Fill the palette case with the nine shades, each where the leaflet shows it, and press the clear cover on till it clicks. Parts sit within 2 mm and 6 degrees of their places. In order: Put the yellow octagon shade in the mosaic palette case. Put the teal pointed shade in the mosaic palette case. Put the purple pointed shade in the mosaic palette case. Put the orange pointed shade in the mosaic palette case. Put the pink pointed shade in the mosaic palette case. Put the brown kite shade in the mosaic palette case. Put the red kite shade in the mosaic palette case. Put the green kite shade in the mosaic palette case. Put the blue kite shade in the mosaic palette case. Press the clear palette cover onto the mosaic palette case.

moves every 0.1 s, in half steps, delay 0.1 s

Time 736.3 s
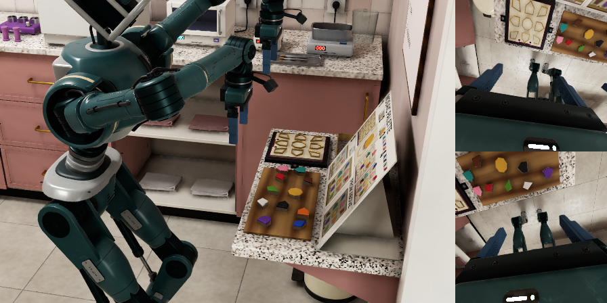C527 R507669602501600500478500403110e465619539 L530653677500600500477500403110e488610739

hold
B505500494
B518501481
B533502466
B543502456
B543502455
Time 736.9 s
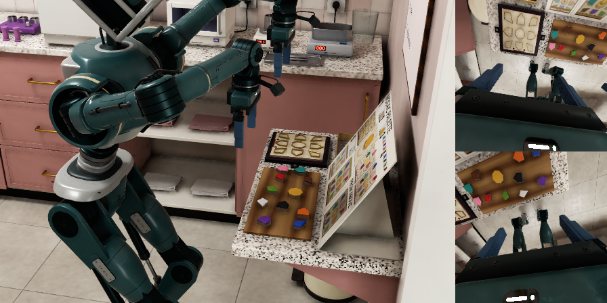C527 R513669594501600500470500404110e467619535 L541653667500600500470500405110e500610733

B533502465
B516501482
hold
hold
hold
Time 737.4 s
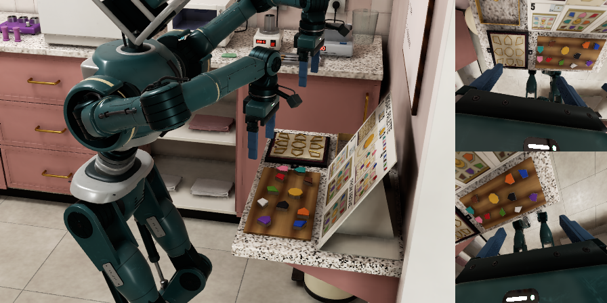C527 R520669583501600500462500407110e469619527 L555653653499600500462500408110e524610720

hold
hold
hold
R493500496500502500500 L498506494500500500460
R484500488501504502500 L498516484500502500460
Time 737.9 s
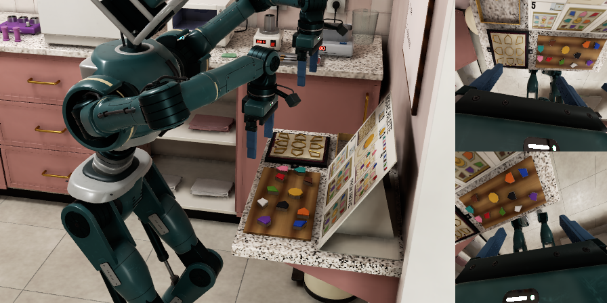C527 R520669583501600500462500407110e469619527 L554653653500600500462500408110e523610721

R463500471501510502500 L494536464501506498460
R439500453500516500500 L490560443501508498460
R417500434500522500500 L485582423500510500462
R402500424500528500500e390514439 L482598412500512500500e535514432
R394500419501530502500e376522443 L480604408500514500500e534518422
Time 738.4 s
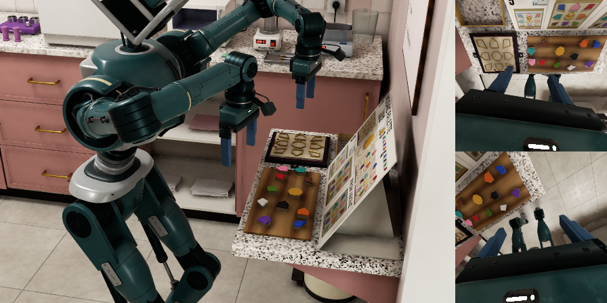C527 R504669570501600500449500414110e456621517 L552669639500600501455500410067e528612712

R392498418501530502500e371536453 L483606409498512501500e533526416
R394498417499530502500e368546464 L486606413498512499500
R396500417499528502500e365556477 L486604419499512498500
R397500421501528502500 L488596435500510500500
R405500427501526502500 L491582455498506501500
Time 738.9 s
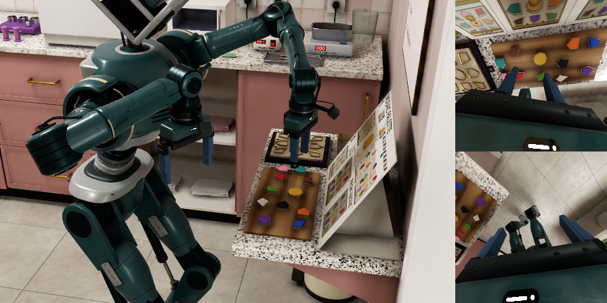C527 R475669547501600500427501432110e419632506 L546698615500600501445501416051e537620688

R426500442499520502500 L497556476
R447498459499514502500 L500532492
R471498477499508502500 L500514500
R489500491498504501500
hold
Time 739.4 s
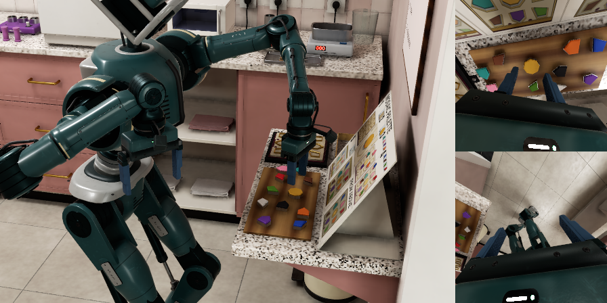C527 R459669536500600500417500444110e397646508 L545709611500600500444500417051e539628681

hold
hold
L499506498
L499512498499502498500
L498524501
L498534501
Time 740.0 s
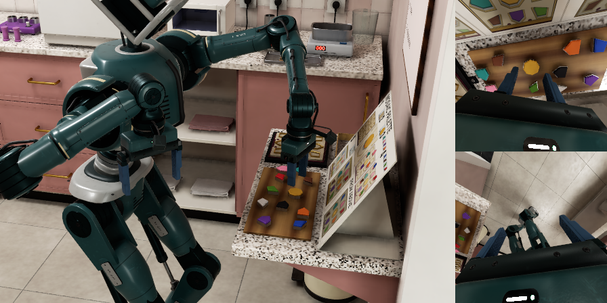C527 R459669536500600500417500444110e397647508 L546710610500600500443500418051e539628681

L498540501e503516489
L500538500e501510489
L500526500e502512493
L500516500500500500479
hold
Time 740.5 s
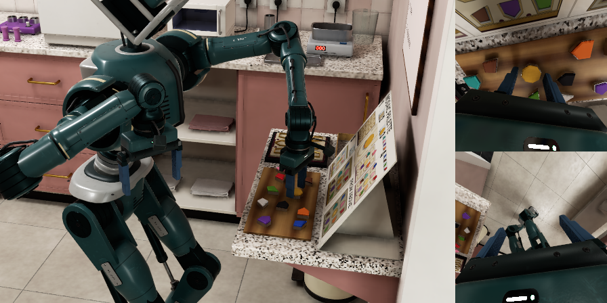C527 R459669536500600500417500444110e397647508 L545720610500600500443500418051e540632679

R500500500
L500500500
hold
hold
L500494500500500500490
L500484500
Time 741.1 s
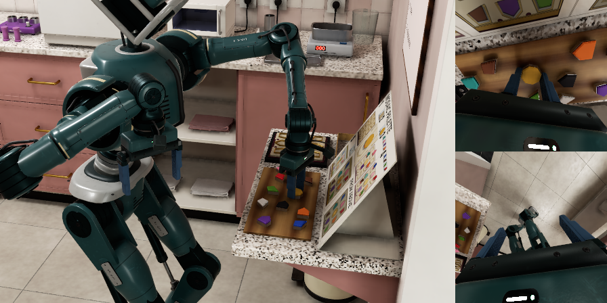C527 R459669536500600500417500444110e397646508 L545720610500600500443500418038e540633678

L501470502502498501500
L502460506
L503460520500496500500
L504466545498494501500
L509478578500488500500e494478576
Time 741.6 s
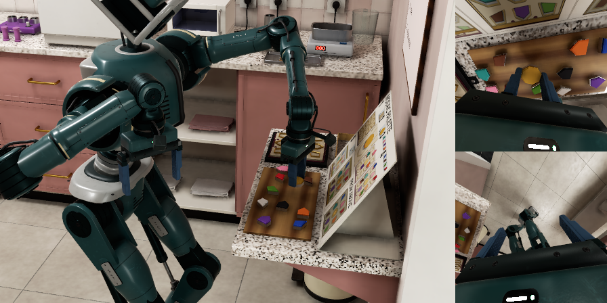C527 R459669536500600500417500444110e397646508 L546711614500600500445500416037e540629682

L513492606500482500500e488482599
L514498623500480500500e481492611
L514500631501480502500e475514625
L516500633501478502500e466532630
L517502636502478501500e454548631
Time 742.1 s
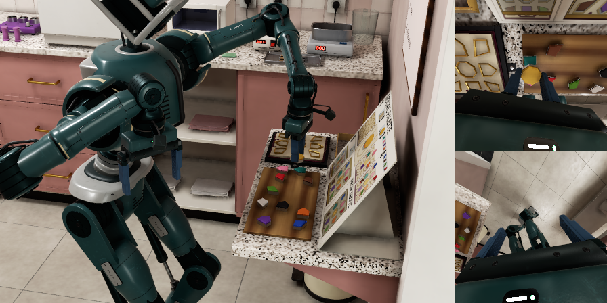C527 R459669536500600500417500444110e397647508 L550709645500600499461499408037e535627711

L516500633502480499500
L515502627502480499500
L513508604502482499500e443540578
L509514576502488501500e458538551
L506516544502494501500
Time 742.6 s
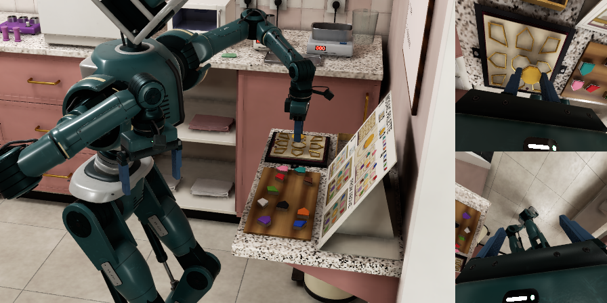C527 R459669536500600500417500444110e397646508 L554710677500600500478500402037e520639741

L503516518
L501512504
L501508502500498500500
hold
hold
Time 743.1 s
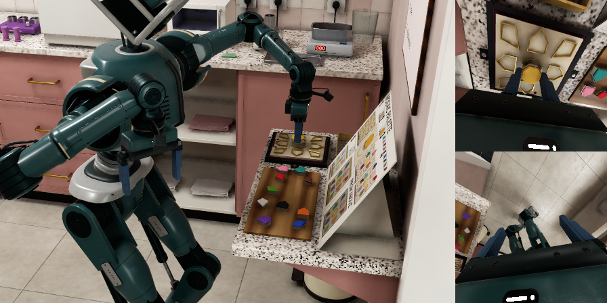C527 R459669536500600500417500444110e397647508 L554714682500600500480500402037e517642745

hold
L499500498500500500503
hold
L500500500
hold
L500500500500500500521
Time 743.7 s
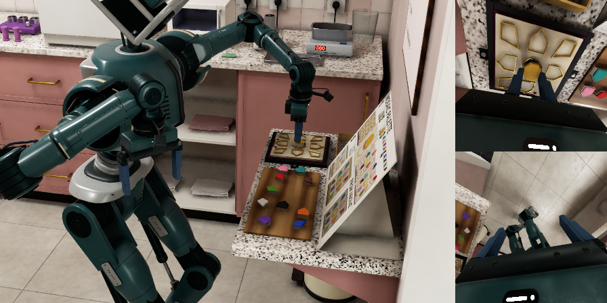C527 R459669536500600500417500444110e397647508 L554714681500600500480500402031e517642745

hold
hold
hold
L500502500
L502504499500502500500
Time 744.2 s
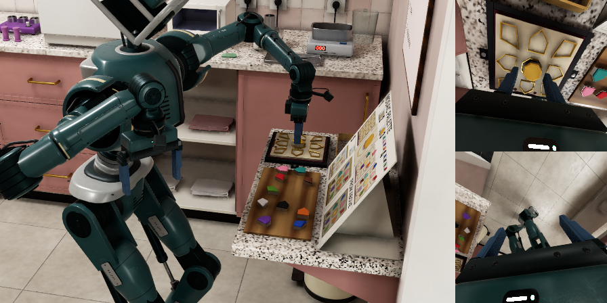C527 R459669536500600500417500444110e397647508 L554714681500600500480500402052e517642745

L502508499499502498500
L500510500
L500510500
L500510500
L500510500
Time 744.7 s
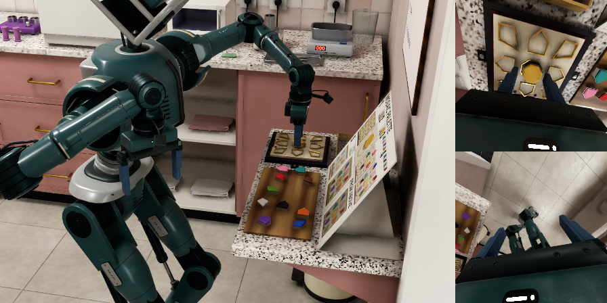C527 R459669536500600500417500444110e397647508 L554716681500600500479500402052e517643744

hold
hold
L500500500500500500479
hold
hold
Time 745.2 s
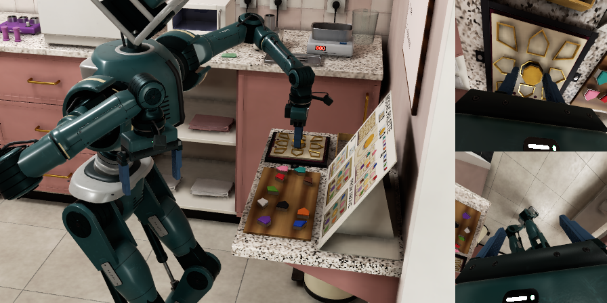C527 R459669536500600500417500444110e397647508 L554717681500600500480500402045e517643744

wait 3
L500500500500500500490
L500502500
L502502499500500500510
L502502499500500500508
hold
hold
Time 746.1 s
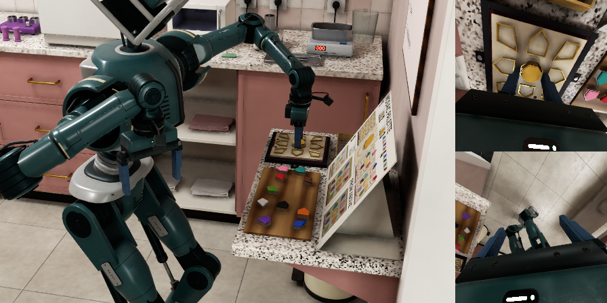C527 R459669536500600500417500444110e397647508 L555717681500600500480500402047e518643744

hold
hold
L500494500501500502500
L499488498
L499480488
L497474474498502501497
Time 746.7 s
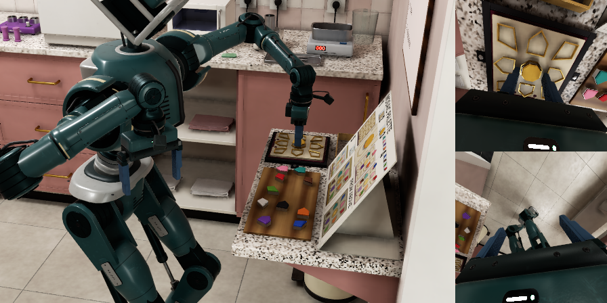C527 R459669536500600500417500444110e397647508 L554715681500600500480500402046e518643744

L497474438500504500500
L498480403500506500500
L497490385500506500500e564470409
L494500383500506500500e559472400
L495506391500506500500
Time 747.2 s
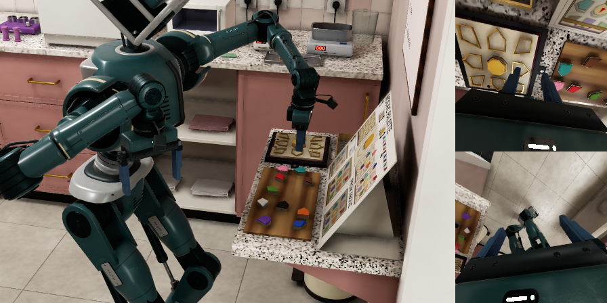C527 R459669536500600500417500444110e397647508 L553711658500600501475500403043e529637730

L495514408498506501500
L498516440
L500514477
L501510496
L500506500
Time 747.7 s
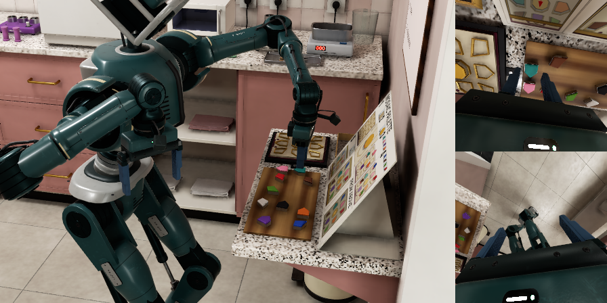C527 R459669536500600500417500444110e397647508 L552714641499600500472500404043e537636712

hold
hold
hold
L500500500499494498500
L500502500501488498500
L501506502502486499500
